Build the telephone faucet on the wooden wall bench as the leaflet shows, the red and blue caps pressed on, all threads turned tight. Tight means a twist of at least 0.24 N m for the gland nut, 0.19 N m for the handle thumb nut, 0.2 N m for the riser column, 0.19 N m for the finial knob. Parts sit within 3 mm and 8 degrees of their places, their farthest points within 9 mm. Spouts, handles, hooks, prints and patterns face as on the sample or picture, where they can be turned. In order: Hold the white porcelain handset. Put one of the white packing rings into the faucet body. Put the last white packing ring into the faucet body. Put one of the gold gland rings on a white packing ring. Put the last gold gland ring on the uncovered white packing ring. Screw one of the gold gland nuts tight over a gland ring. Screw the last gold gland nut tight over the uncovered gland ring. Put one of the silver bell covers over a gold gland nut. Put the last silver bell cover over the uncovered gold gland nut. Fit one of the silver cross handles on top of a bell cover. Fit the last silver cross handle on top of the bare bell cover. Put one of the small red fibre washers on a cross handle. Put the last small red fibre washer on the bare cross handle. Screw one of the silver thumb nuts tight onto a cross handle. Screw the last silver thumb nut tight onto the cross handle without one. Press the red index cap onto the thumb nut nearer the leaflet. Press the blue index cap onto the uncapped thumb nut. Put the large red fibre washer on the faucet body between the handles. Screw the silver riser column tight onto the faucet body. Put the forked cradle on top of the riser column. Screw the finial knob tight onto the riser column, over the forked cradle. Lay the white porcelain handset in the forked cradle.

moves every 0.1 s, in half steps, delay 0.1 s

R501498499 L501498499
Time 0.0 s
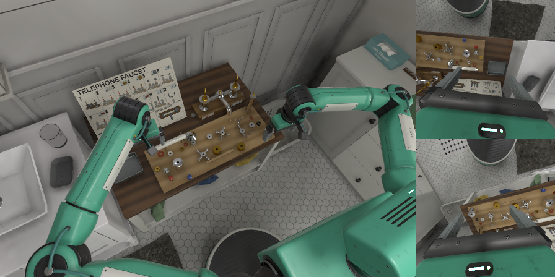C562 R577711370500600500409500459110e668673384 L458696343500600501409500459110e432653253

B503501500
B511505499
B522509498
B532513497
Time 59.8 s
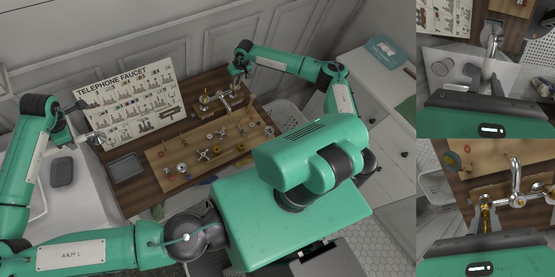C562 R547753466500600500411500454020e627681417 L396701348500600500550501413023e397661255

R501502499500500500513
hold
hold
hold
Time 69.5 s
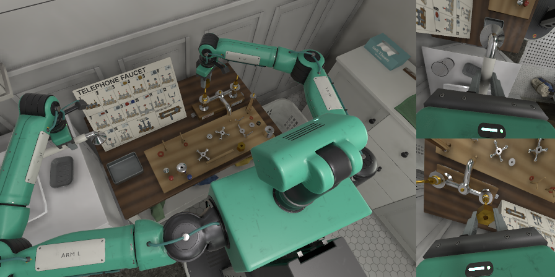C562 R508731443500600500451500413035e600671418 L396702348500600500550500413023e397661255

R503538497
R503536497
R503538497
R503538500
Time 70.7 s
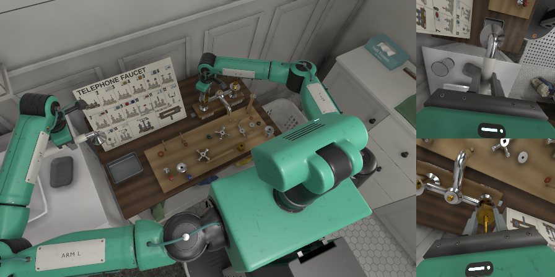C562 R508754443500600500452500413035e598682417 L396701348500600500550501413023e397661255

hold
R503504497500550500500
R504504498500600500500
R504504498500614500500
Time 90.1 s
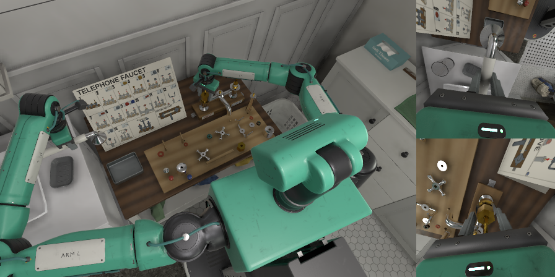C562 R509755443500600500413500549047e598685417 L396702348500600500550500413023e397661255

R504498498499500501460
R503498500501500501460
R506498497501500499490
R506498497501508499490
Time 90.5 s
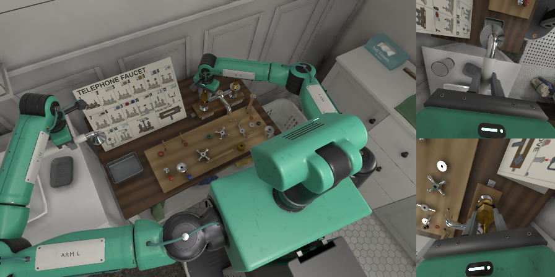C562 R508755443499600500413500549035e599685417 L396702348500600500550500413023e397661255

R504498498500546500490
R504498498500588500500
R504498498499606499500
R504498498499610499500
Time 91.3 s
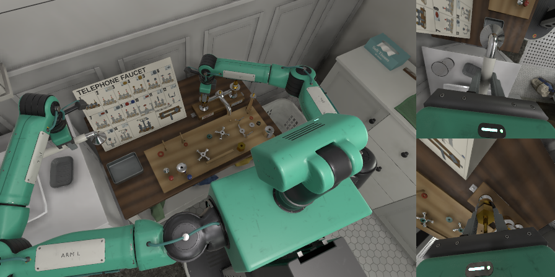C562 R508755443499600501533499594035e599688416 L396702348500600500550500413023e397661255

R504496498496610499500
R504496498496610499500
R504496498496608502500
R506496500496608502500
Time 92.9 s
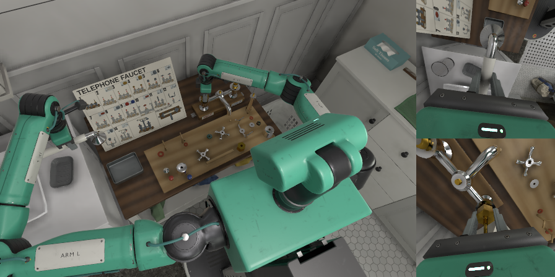C562 R508755443501600500501500400035e598697413 L396702348500600500550500413023e397661255

R504496501499500504512
hold
hold
R503498497
R503498497501474501500
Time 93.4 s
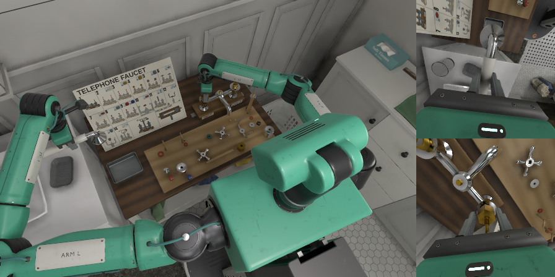C562 R509755443500600500501500400047e598697413 L396701348500600500550500413023e397661255

R503498497501430501500
R501498499500400500500
R503498500500392500500
R503498500500392503500
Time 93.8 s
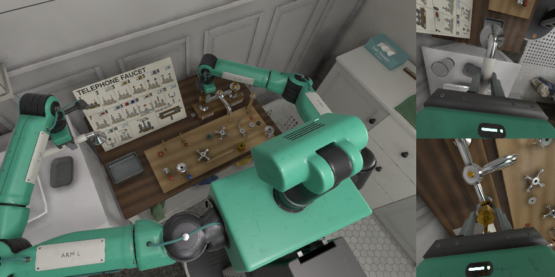C562 R508755443500600500546500411047e598696414 L396702348500600500550500413023e397661255

R503498497500392503500
R503498497501392501500
R503496497501390501500
R503496500501390501500
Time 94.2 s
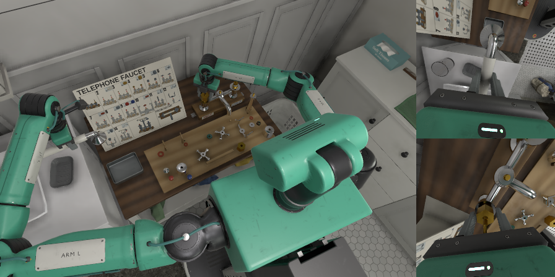C562 R508755443499600500599501484047e599692415 L396702348500600500550500413023e397661255

R501498499500390500500
R503498497500392500500
R503498497501392501500
R503498500501390501500
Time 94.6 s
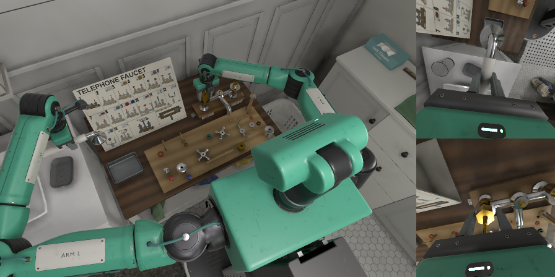C562 R508755443500600500584500554047e599690415 L396702348500600500550500413023e397661255

R504498498501392501500
R503498497501392501500
R501498499501390501500
R501498499500392500500
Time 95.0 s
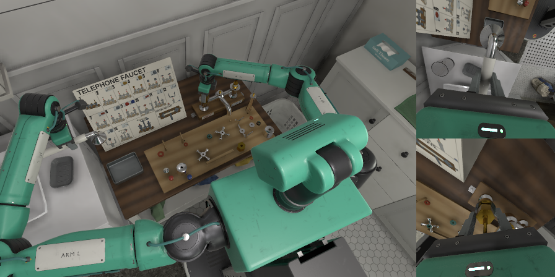C562 R509755443500600500516500599047e599688416 L396702348500600500550500413023e397661255

R504498498500390500500
R504498498500392500500
R504498498500392500500
R501498499500416503500
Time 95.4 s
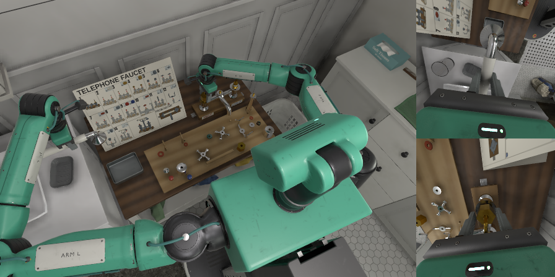C562 R509755443500600500437500578047e598686416 L396702348500600500550500413023e397661255

R501498499500462503500
R504498498500490500500
hold
hold
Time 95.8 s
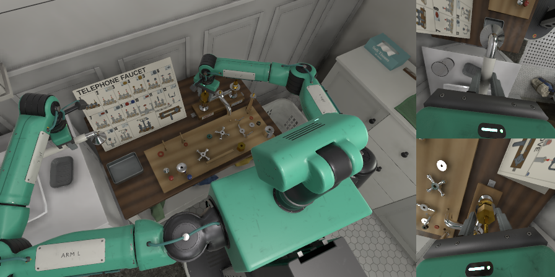C562 R509755443499600500412499548047e599685417 L396702348500600500550500413023e397661255

R501496499500500500460
R501496499500500500460
R504498498500500500464
hold
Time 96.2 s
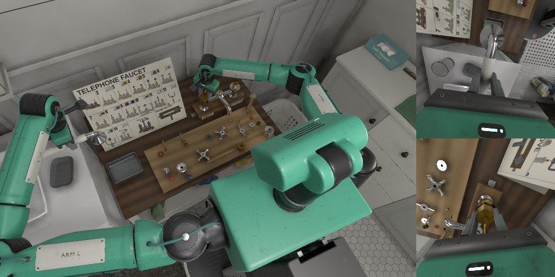C562 R508755443499600500412499548035e598685417 L396702348500600500550500413023e397661255

R504498498500526500500
R504498498499572499500
R503498500499604499500
R503498500499612499500
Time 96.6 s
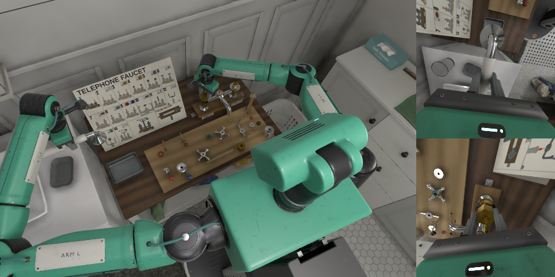C562 R508755443499600500427499569035e598685416 L396702348500600500550500413023e397661255

R503498500499612499500
R503498500497614497500
R503498500497612497500
R503498500497612497500
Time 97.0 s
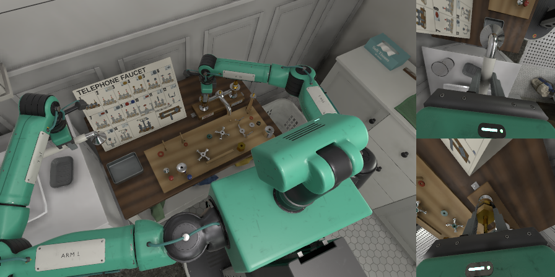C562 R508755443499600501516499599035e599688416 L396701348500600500550501413023e397661255

R503498500496614499500
R503498500496618499500
R503498500496606499500
R503498500497588500500
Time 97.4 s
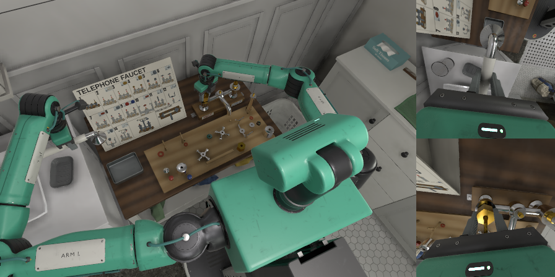C562 R508755443500600501575499566035e598689416 L396702348500600500550500413023e397661255

R503498500497568500500
R503498500497548500500
hold
hold
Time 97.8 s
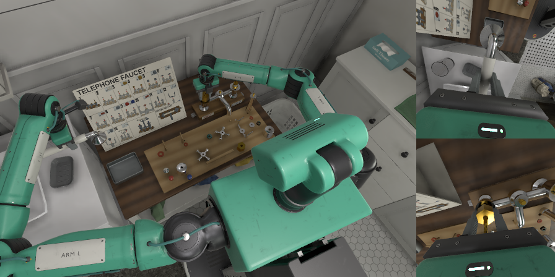C562 R508755443500600501592499540035e598690415 L396702348500600500550500413023e397661255

R503498500497530500512
hold
hold
hold
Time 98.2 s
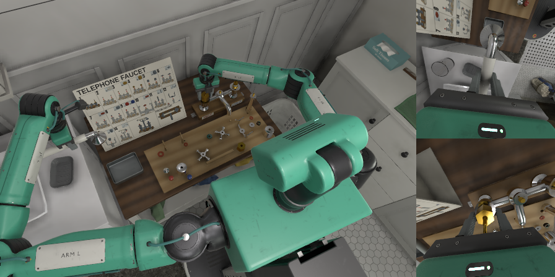C562 R508755443500600500595500531047e598690415 L396702348500600500550500413023e397661255

hold
hold
R503480497
R503458497
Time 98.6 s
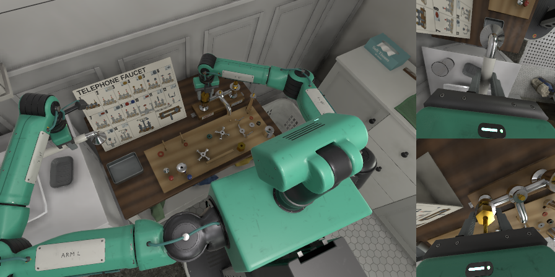C562 R508755443500600500596500527047e598691415 L396702348500600500550500413023e397661255

R503430500
R504414498
R509428490500498500500
R519460479500494500500
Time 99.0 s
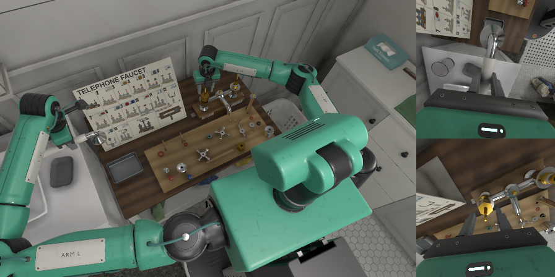C562 R508740443500600500596500527047e600683417 L396702348500600500550500413023e397661255

R537494460500476500500
R554522441500456500500
R564538428500440500500
R566540422500430500500
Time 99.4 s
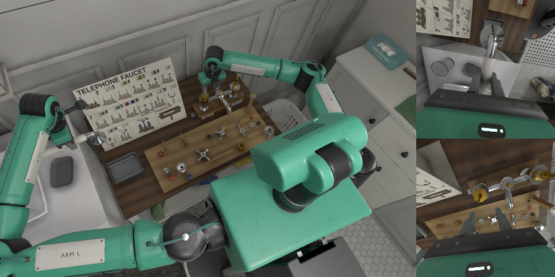C562 R515739435500600500590500544047e608683418 L396702348500600500550500413023e397661255

R569542419500426500500
R568542421499426501500
R568542421497426500500
R569542419500426500500
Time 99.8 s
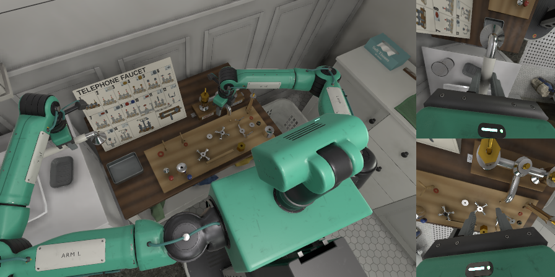C562 R530749418500600500553500585047e624687416 L396701348500600500550500413023e397661255

R568540421500426500500
R568542421499428499500e550508487
R568540424499436499500e548504487
R561538428499450501500e542508484
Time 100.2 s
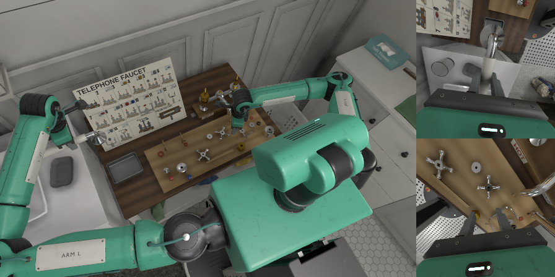C562 R544759400500600500499500600047e637690413 L396701348500600500550500413023e397661255

R545534449499472501500
R527528471500490500500
R511516488
hold
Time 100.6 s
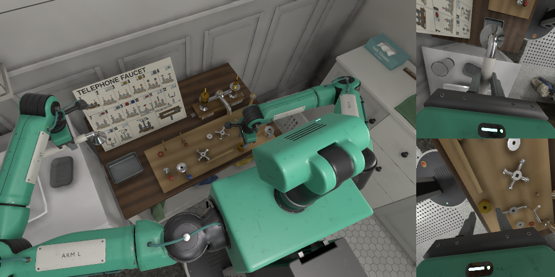C562 R554766388500600500474500597047e644692410 L396701348500600500550501413023e397661255

hold
hold
hold
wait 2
R503498500
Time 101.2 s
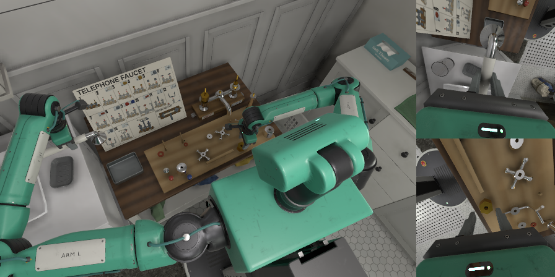C562 R554767388500600500475500597047e644693410 L396702348500600500550500413023e397661255

hold
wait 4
R503506500
R503516500500498500500
R503530500
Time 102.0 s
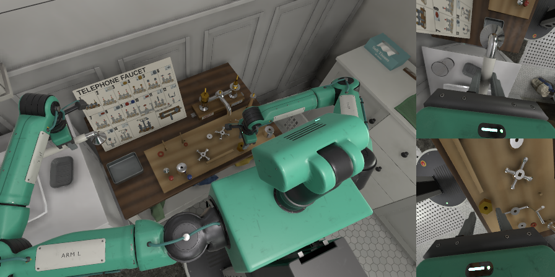C562 R554769389500600500474500597047e644693409 L396702348500600500550500413023e397661255

R504542498500498500500
R504544498500498500500
R503536500
R503526500
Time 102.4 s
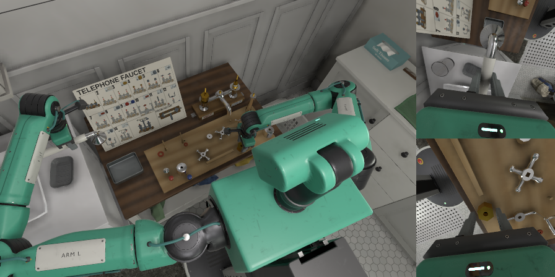C562 R555777389500600500473500596047e643697409 L396702348500600500550500413023e397661255

R501514499
R501506499
hold
hold
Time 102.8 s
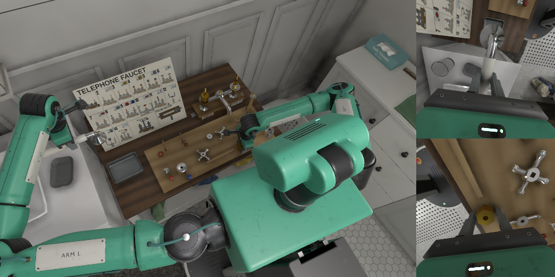C562 R554780389500600500473500596047e642699408 L396702348500600500550500413023e397661255

hold
R504498498500500500460
R504498498500500500460
R503498500500500500460
R501498499500500500490
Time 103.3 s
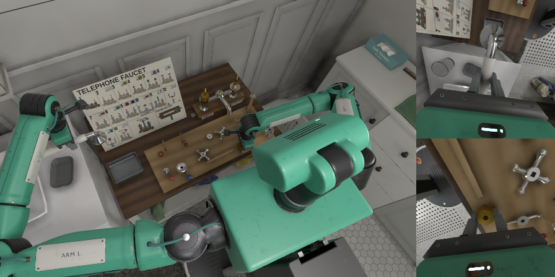C562 R555780389500600500473500596035e643699408 L396702348500600500550500413023e397661255

R501492499500500500490
R501480499500500500490
R501458501
R503430506
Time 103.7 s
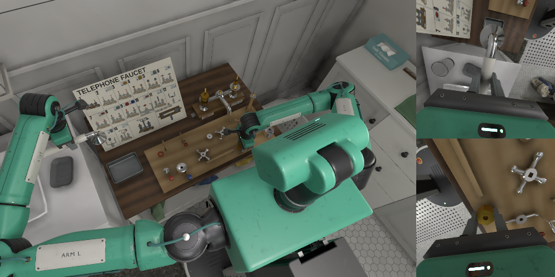C562 R554776389501600500473500596035e643697409 L396702348500600500550500413023e397661255

R503408511500494500500e506448514
R501400517500482500500e505440515
R498400528500462500500e506438514
R499404543500440500500e506438511
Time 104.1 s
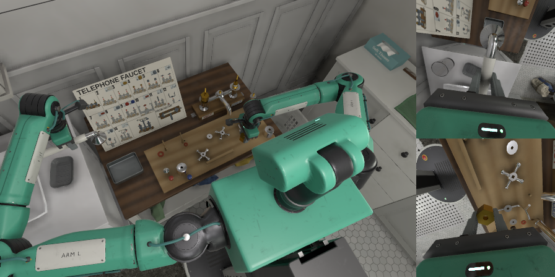C562 R554757392500600500463500593035e644688411 L396702348500600500550500413023e397661255

R497414557500428500500e506442508
R494424571500424500500e503450506
R495438582500422500500e499460504
R495450591500422500500e496468504
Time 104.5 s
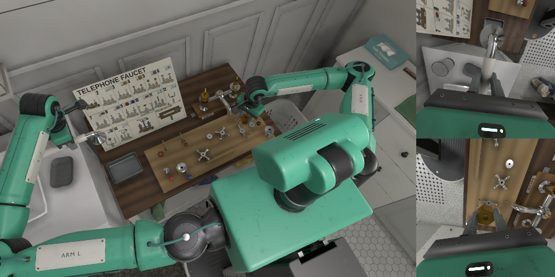C562 R553739406500600500420500559035e646675412 L396701348500600500550500413023e397661255

R494460595500422500500e489474506
R493466599500422500500e482480508
R493472602501422501500e479486508
R493478602501422501500e472490510
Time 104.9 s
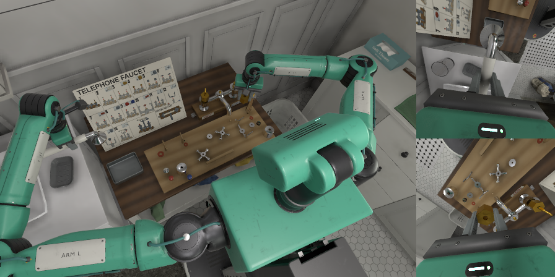C562 R551730428501600499400501504035e644669414 L396702348500600500550500413023e397661255

R491482604501420501500e465490511
R491488604501420501500 Le500494506
R493492602501426501500
R493496599501438501500
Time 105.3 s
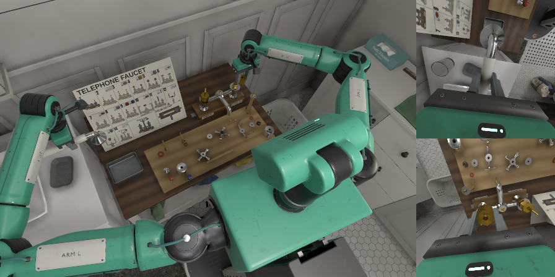C562 R548727454500600499419499442035e635666416 L396701348500600500550501413023e397660255

R495500585503456500500
R497500557503478500500
R500500530
hold
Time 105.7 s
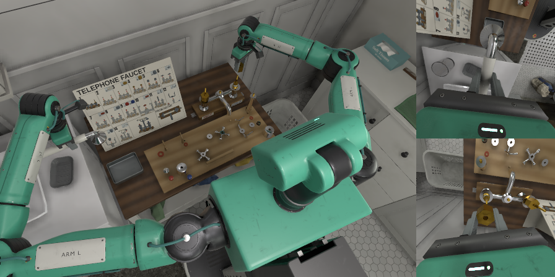C562 R547727468500600500433500426035e628667418 L396702348500600500550500413023e397660255

hold
R504498498
hold
hold
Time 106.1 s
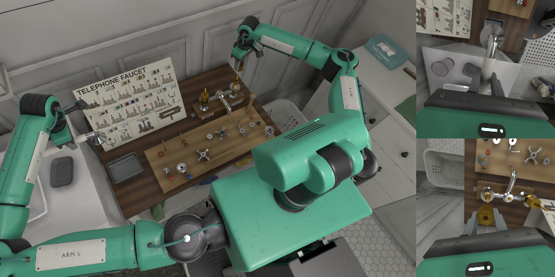C562 R547727469500600500432500426035e627667418 L396701348500600500550501413023e397660255

hold
hold
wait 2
R503502494
R504508490
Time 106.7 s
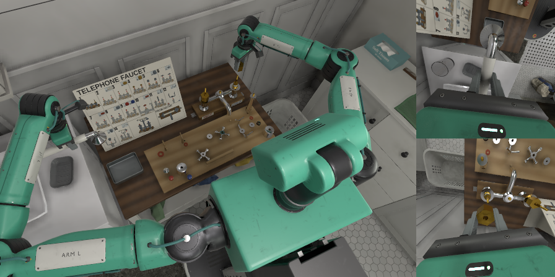C562 R547727468500600500432500426035e627667418 L396702348500600500550500413023e397660255

R504516484
R504524481
R504532487
R504538496
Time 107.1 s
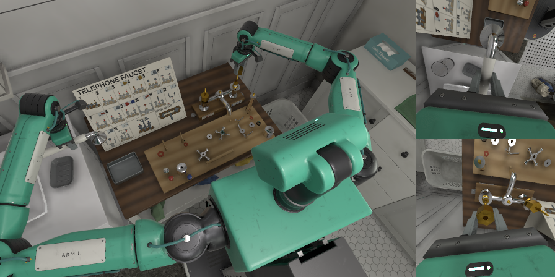C562 R547733465500600500432500426035e629670418 L396701348500600500550500413023e397660255

R501538499
R503538497
R504536498
R504536498
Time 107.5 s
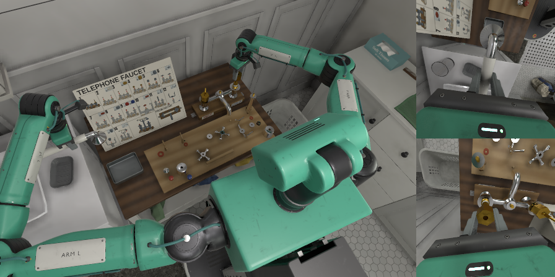C562 R547741465500600500433500426035e628673418 L396702348500600500550500413023e397660255

R504538498
R503538500
R501534499
R503526497
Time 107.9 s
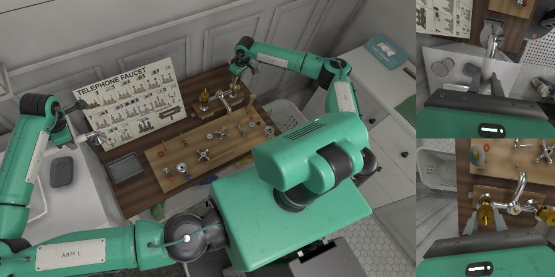C562 R547751465500600500433500426035e627678417 L396702348500600500550500413023e397660255

R503518497
R503512497
hold
hold
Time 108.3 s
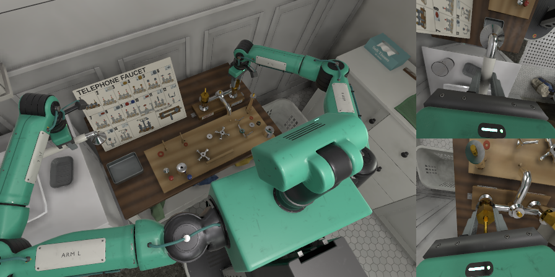C562 R547754465500600501433501426035e626679417 L396701348500600500550500413023e397660255

R503502497497550500500
R503502497497598500500
R504502498499614499500
R503502500499618499500
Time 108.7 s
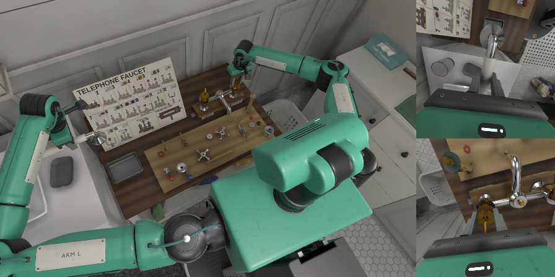C562 R547754465500600501406500465035e626680417 L396701348500600500550500413023e397660255

R503502500499616499500
R503502500499618499500e492500500
R503502500500618500500
R503502500499618499500
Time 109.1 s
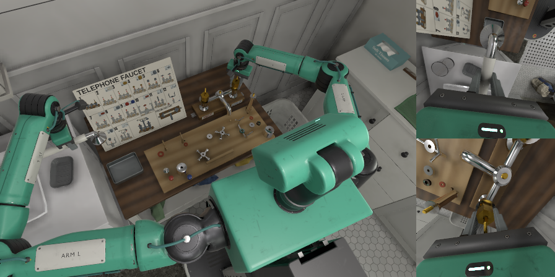C562 R547754465500600500414500551035e626681417 L396701348500600500550501413023e397660255

R503500500499616499500
R504500498500618500500
R504500498500618500500
R504500498499618499500
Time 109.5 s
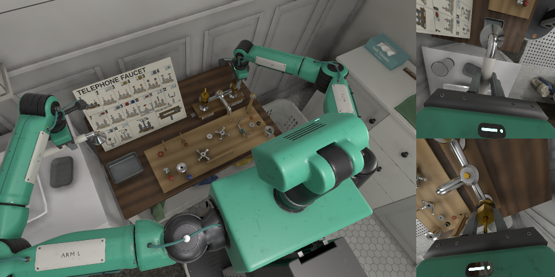C562 R547754465500600500497500600035e627682417 L396702348500600500550500413023e397660255

R504500498499616499500
R504500498499618499500
R504500498499616499500
R504500498499616499500e490504502
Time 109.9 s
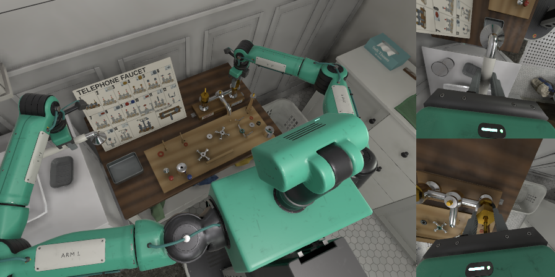C562 R547754465500600500575500566035e627683416 L396702348500600500550500413023e397660255

R504500498499618499500
R504500498499618499500
R504500498499616499500
R504500498499614499500
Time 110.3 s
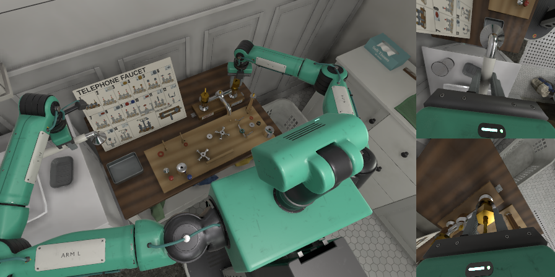C562 R547754465499600501600501493035e627684416 L396702348500600500550500413023e397660255

R504500498499616499500
R504500498499618499500e490500502
R504500498499616499500
R504500498499616499500
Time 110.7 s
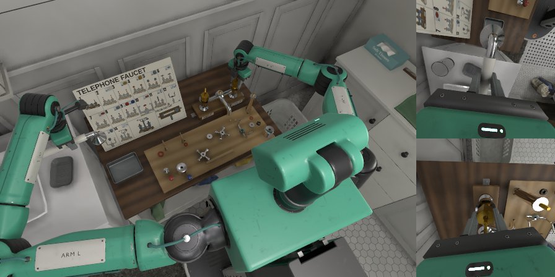C562 R547754465500600501548501412035e627685416 L396701348500600500550500413023e397660255

R504498498499616499500
R503498500499608499500
R503498500500568500500
hold
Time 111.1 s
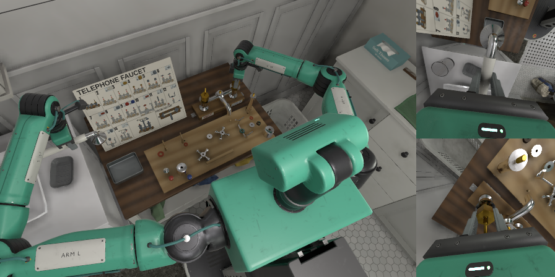C562 R547754465500600500480500402035e627686416 L396701348500600500550500413023e397660255

hold
R504498498500500500500
R503500500500500500512
hold
